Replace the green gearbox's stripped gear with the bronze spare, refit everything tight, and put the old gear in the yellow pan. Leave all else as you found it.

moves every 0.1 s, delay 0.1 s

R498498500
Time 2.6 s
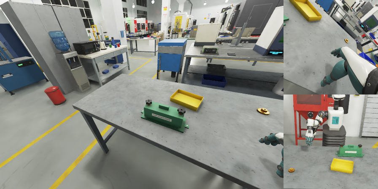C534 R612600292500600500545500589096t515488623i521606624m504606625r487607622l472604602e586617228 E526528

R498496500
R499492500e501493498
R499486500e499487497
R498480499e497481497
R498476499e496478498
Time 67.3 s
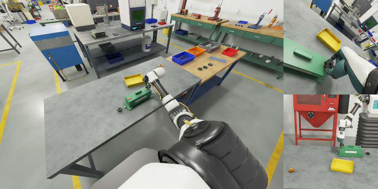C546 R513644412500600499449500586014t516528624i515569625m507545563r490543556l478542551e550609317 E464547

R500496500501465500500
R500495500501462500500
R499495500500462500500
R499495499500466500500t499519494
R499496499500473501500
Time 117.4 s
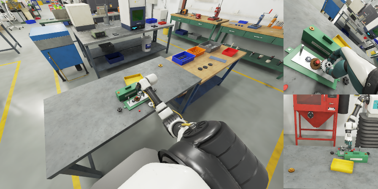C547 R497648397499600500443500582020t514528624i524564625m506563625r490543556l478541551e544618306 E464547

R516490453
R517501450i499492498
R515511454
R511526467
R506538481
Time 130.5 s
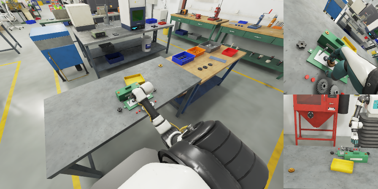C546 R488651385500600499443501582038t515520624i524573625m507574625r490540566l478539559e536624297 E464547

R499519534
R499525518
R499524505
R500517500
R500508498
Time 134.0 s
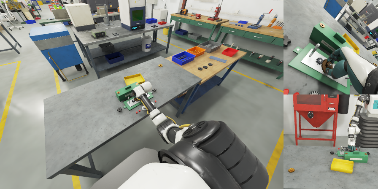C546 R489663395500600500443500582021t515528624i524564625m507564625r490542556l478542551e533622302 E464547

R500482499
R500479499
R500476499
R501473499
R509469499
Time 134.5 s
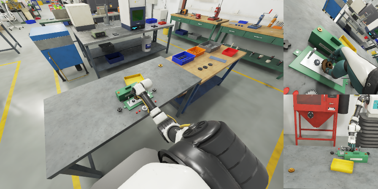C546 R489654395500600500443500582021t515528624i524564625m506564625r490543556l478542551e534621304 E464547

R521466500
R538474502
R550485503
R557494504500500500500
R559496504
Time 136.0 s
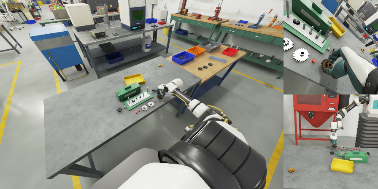C546 R541664399500600500443500582021t515528624i524564625m506564625r490543556l478542551e578604303 E464547

R499507499
hold
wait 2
R499499499t501506498i499496499m500497499
Rt500501500i500500501m500499500
Rt500498500i500502500m500502500
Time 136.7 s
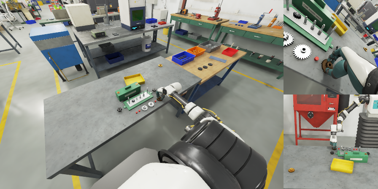C546 R541668399500600500443500582023t515527624i524564626m506564625r490543556l478542551e576606303 E464547

Rt500496500i500504500m500505500
Rt500494500i500508499m500507500r500499502l500499501
Rm500506500r500497503l501497503
Rt500498500i500504500r500498506l501498505
Rr500499504l500499504
Rr500500503
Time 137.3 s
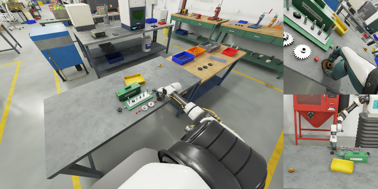C546 R541668399500600500443500582036t515521624i524572625m506572625r490540560l479539554e576606303 E464547

Rm501500500r500500502l500501503
Rr500500502
Rr500500502l501500502
Rr500500502l500500501
R499497499r500500502
R499491499i499500500r500500502l500500501
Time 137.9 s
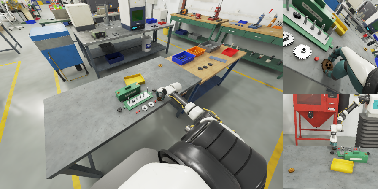C546 R541668399500600500443500582035t515522624i524572625m507572625r490540565l478540558e576606303 E464547

R499483501
R497474507
R493467516l501499501
R488465527
R485467536
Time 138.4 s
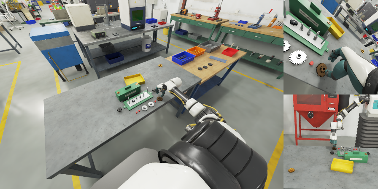C546 R539656405500600500443500582035t515522624i523572625m507572625r490540566l479539560e575602309 E464547

R483469541
R482469543
R482470541
R483472538
R487478528
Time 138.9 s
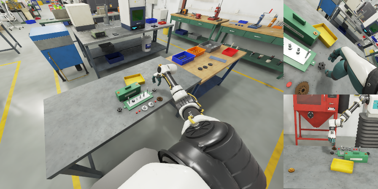C547 R531642426500600499443500582035t515522624i523572625m507572625r490540566l479539560e551596327 E464547

R492484518
R496491508
hold
R500497498
hold
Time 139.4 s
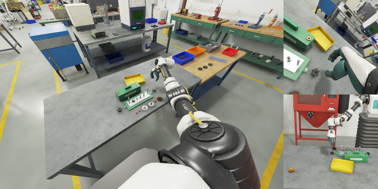C547 R529638431500600500443500582035t515522624i523572625m507572625r490540566l479539560e543591332 E464547

hold
hold
hold
R499498497
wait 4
B499498501
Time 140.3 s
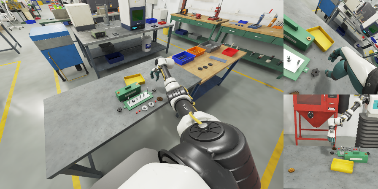C547 R529638431500600500443500582035t515522624i523572625m507572625r490540566l479539560e544591332 E464547

B498496503
B497495505
B496493506
B495490507
B495488508
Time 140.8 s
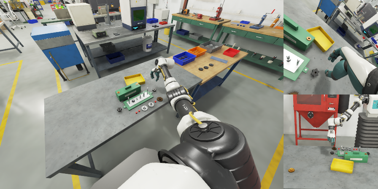C546 R530638431500600500443500582035t515522624i523572625m507572625r490540566l479539560e545591332 E464547

B494487510
B493485511
B492483513
B491482514
B490480515
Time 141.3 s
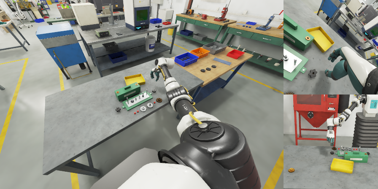C547 R529638431500600500443500582035t515522624i523572625m507572625r490540566l479539560e545591332 E464547

B489478516
B488476518
B488475520
B488473520
B487472521
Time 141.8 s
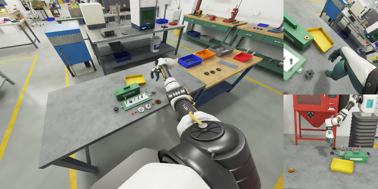C546 R529638431500600500443500582035t515522624i523572625m507572625r490540566l479539560e545591333 E464547

B486470523
B485469524
B484468524
B484466525
B484465526
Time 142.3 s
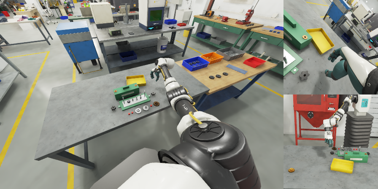C546 R529638431500600500443500582035t515522624i523572625m507572625r490540566l479539560e545591333 E464547

B483465527
B482463528
B482462529
B482461529
B482461529
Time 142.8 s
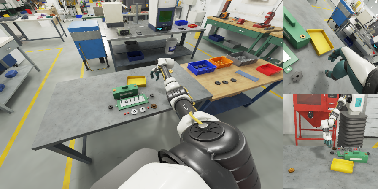C546 R529638431500600500443500582035t515522624i523572625m507572625r490540566l479539560e545591333 E464547

B482460530
B481459531
B480459531
B480459531
B481458531
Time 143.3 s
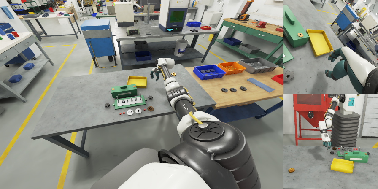C547 R529638431500600500443500582035t515522624i523572625m507572625r490540566l479539560e545591333 E464547

B481458531
B480458532
B480458532
B481458532
B481458531
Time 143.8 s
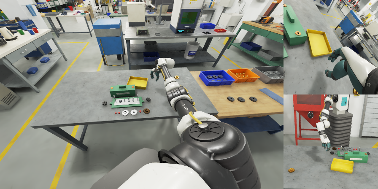C546 R529638431500600500443500582035t515522624i523572625m507572625r490540566l479539560e545591333 E464547

B480457532
B480458531
B481458531
B481460531
B481460531
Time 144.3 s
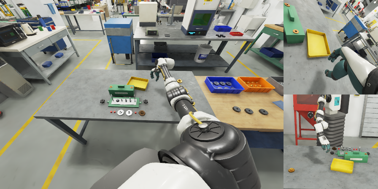C546 R529638431500600500443500582035t515522624i523572625m507572625r490540566l479539560e544591333 E464547

B481460530
B482462528
B483463528
B483463528
B483464527
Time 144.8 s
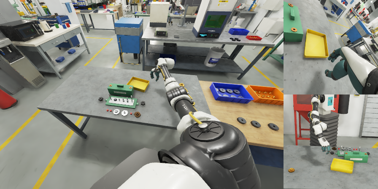C546 R529638431500600500443500582035t515522624i523572625m507572625r490540566l479539560e544591333 E464547

B483465527
B484466526
B485467524
B485469523
B486470523
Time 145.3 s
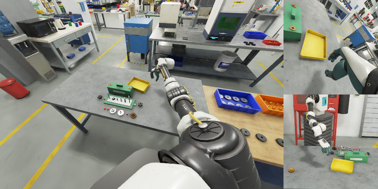C546 R529638431500600500443500582035t515522624i523572625m507572625r490540566l479539560e544591333 E464547

B487471522
B487473520
B488475519
B489476518
B489478517
